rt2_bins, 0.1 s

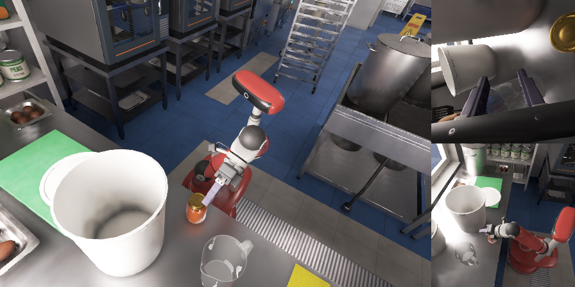R 443 231 211, 76 -12 -64, -65 -14 -74, 44. Camera 796 394 829, -64 -31 -70, -53 84 12

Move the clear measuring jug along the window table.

0 133 135 128 107 132 145 154
